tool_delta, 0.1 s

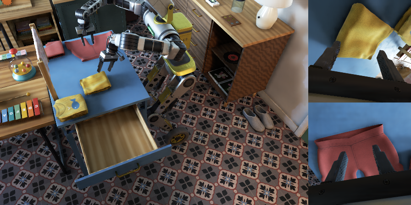R -433 1038 1416, 0 100 0, -92 0 -39, 50. L -302 1067 1181, -40 88 -26, -62 -47 -63, 73. Base. Camera 1949, 0 76 65, 100 0 0

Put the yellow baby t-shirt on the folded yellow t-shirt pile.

R500500500 L504486500497497512500 B500500500
